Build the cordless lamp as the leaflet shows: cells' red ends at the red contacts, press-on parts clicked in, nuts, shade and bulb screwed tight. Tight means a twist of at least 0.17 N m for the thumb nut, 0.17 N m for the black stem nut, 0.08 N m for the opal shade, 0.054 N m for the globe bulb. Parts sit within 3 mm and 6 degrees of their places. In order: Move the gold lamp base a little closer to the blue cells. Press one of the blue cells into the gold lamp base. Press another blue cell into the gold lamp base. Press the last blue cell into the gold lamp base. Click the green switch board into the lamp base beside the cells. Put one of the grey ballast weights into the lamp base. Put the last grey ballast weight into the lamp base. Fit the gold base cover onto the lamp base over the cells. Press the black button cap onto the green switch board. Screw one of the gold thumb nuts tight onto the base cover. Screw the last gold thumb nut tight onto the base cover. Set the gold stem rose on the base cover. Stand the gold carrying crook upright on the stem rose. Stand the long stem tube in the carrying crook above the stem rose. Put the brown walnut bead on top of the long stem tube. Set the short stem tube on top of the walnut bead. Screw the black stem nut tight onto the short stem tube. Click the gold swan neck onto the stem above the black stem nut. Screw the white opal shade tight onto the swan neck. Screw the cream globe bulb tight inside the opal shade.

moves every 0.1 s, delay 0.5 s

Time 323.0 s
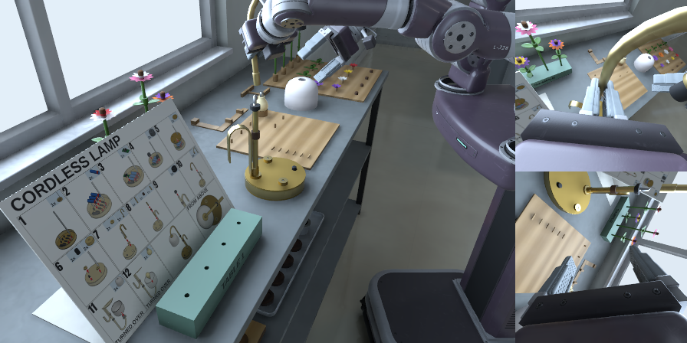C533 R532587510423559474455422457093e627505527 L498564471473557578593494536012e581543429

R523493516490492498500
R514495511494496499500
R507497506
R502498502499499500500
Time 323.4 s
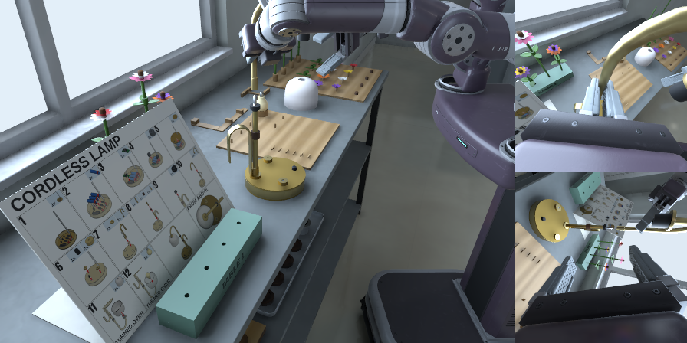C533 R542577506434534433484406469093e625506534 L498567471474556579595500531012e581544429

hold
hold
hold
hold
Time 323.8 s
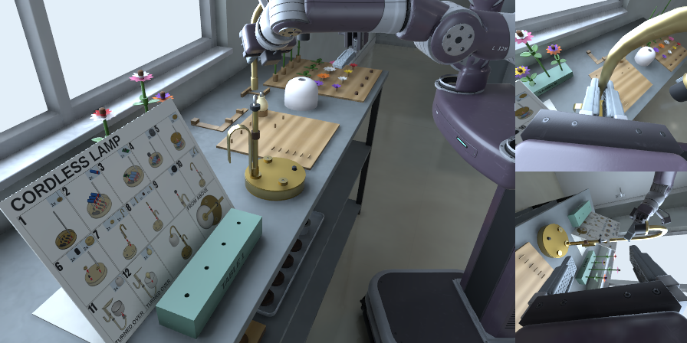C533 R550575512441526423485403479093e624507538 L498567471474556579595500531012e581544429

hold
R501499499
hold
hold
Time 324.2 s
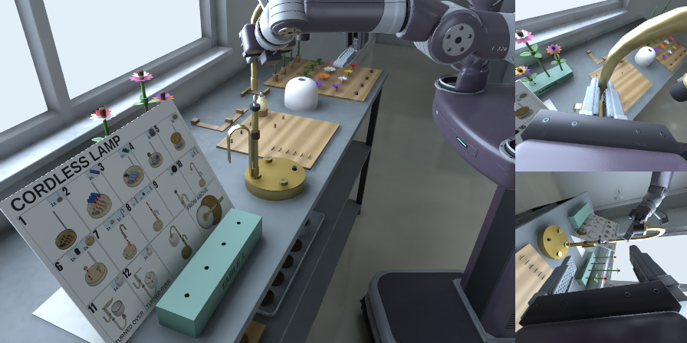C533 R550575512442525422485403480093e624507538 L498567471474556579595500531012e581544429

hold
L504503502499501500500
L505507504
L504507503499501500500
L502505500
L501505499
L501504499
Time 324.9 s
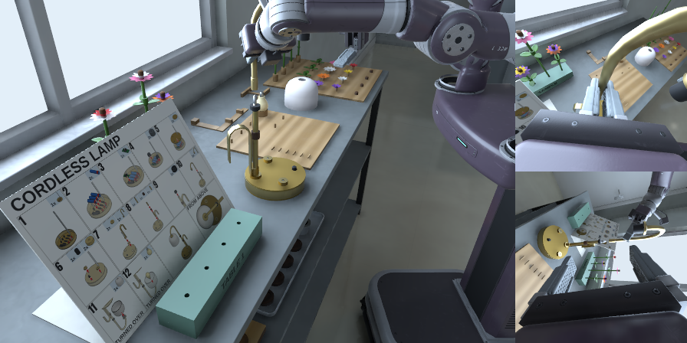C533 R550575512442525423485403480093e624507538 L498567471474556579595500531012e581544429

L502503500
L502503500
L502503500
hold
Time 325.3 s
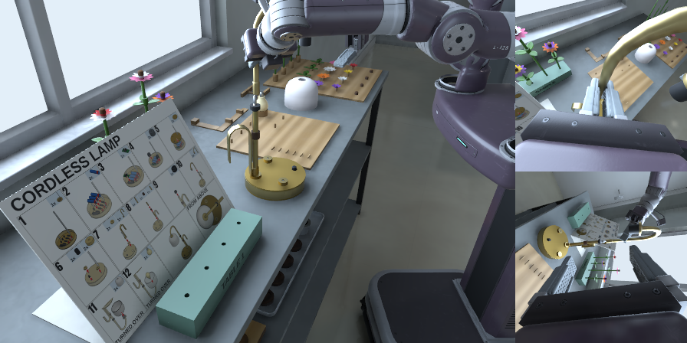C533 R550574512442525423485403480093e624507538 L499571472475557578595501530012e581544430

hold
hold
L502505501500501497500
L502509502
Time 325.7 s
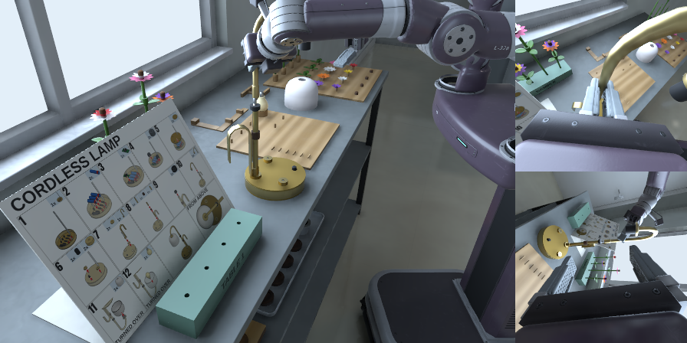C533 R550574512442525423485403480093e624507538 L498572472474557578595502530012e582545430

L502511502500501497500
L503510501
L503512501
L503515501
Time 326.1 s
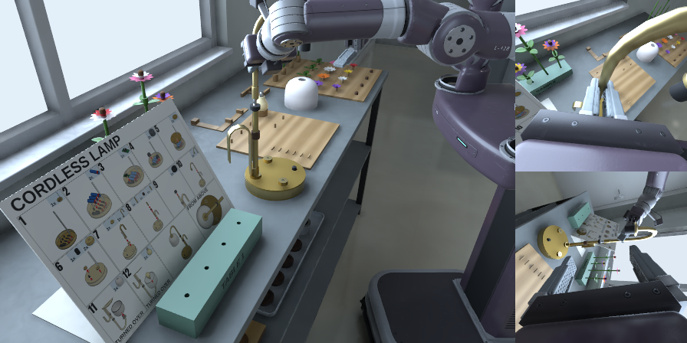C533 R550575512442525423485403480093e624507538 L498572472474557578595501530012e582545430

L503515501
hold
hold
L503509502
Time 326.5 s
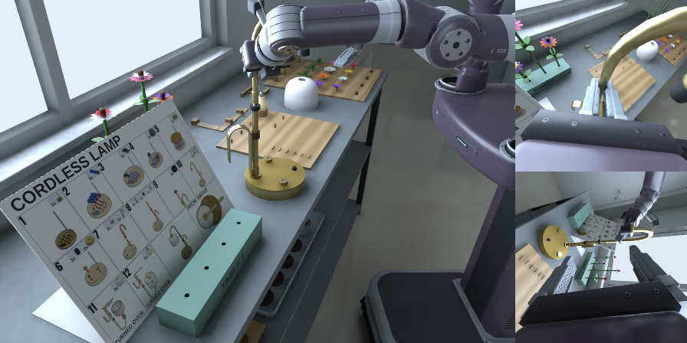C533 R551574512442525423485403480093e624507538 L498575472475557578596501530012e581546430

L503503502
L503499502
L503495503
L503494502
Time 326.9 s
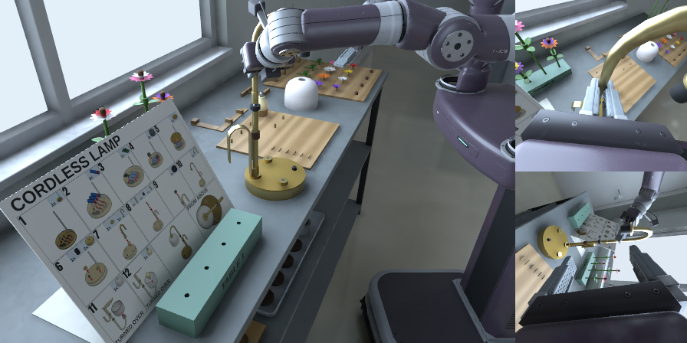C533 R551574512442525423485403480093e623507538 L498575471475556579595501530012e581547429

hold
hold
hold
L503498499
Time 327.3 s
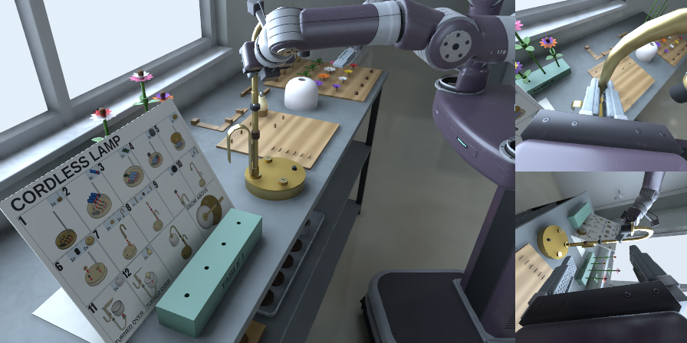C533 R550575512442526423485403480093e623507538 L498575472476557579596500529012e581547430

L503500499500500499512
hold
L502501500500500499500
hold
hold
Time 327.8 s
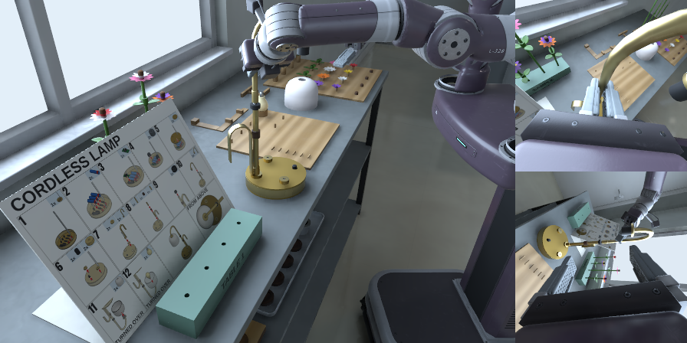C533 R550574512442526423485403480093e624507538 L498575472477558578596500529012e581546430

hold
hold
L502499500500500500476
hold
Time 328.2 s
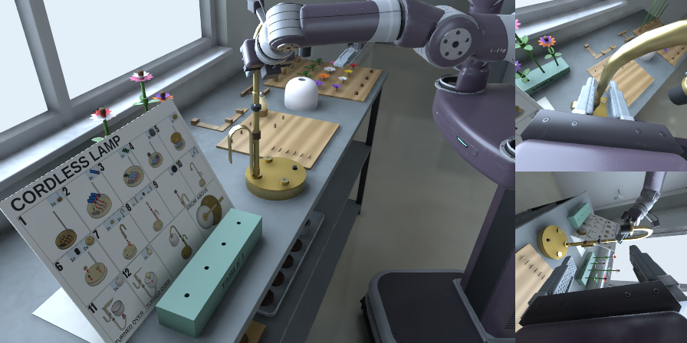C533 R551574512442525423485403480093e624507538 L498575472477558578596499529024e580546430

hold
hold
hold
L501502500
L502504499501498499500
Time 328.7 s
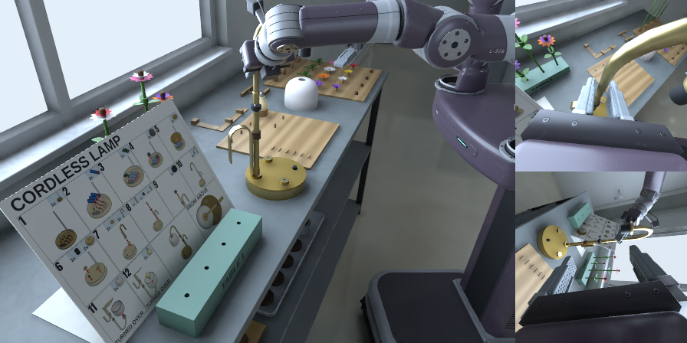C533 R550574512442525423485403480093e624507538 L498575472477559578596499529013e580546430

L501506499501497499500
L501506499500497498500
hold
hold
R494505494506501504500
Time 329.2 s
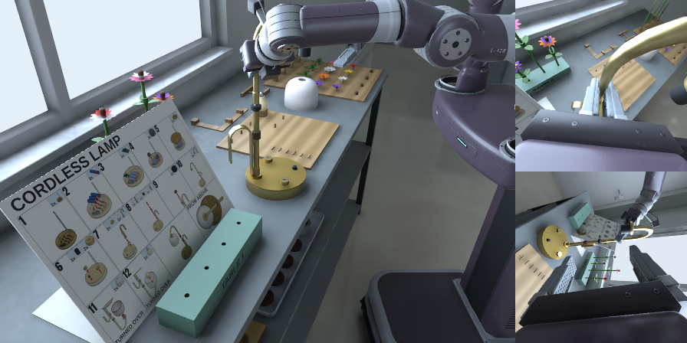C533 R551574512442525423485403480093e624507538 L498575472476559578596500529012e581546430

R487511487512502510500
R479517479518503516500
R473523474522504520460
R471525472525505522460
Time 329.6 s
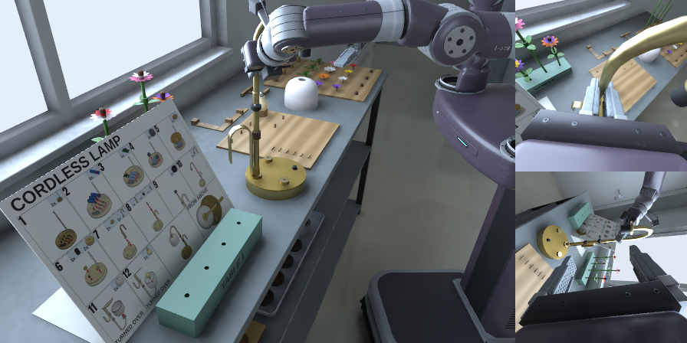C533 R551574512442525423485403480093e623507538 L498575472474558577595500532012e582545430

R471525472526505523460
R471525472526505522477
R470526471526505522500
R471525471526505523500
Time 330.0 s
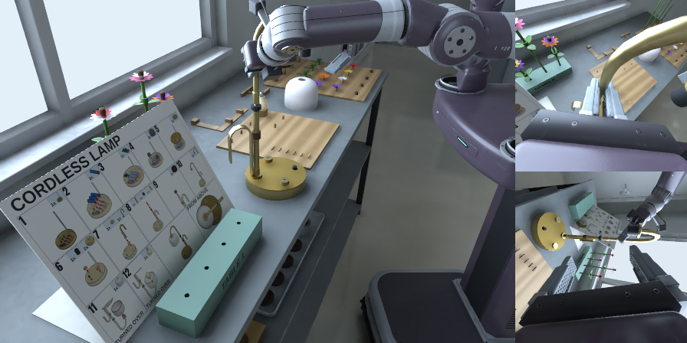C533 R543580506435529430501408461092e619509534 L498575472474558577595500532012e582545430

R471524472526505523500
R472523472526505522500
R472522472525505522500
R475519475521504519500
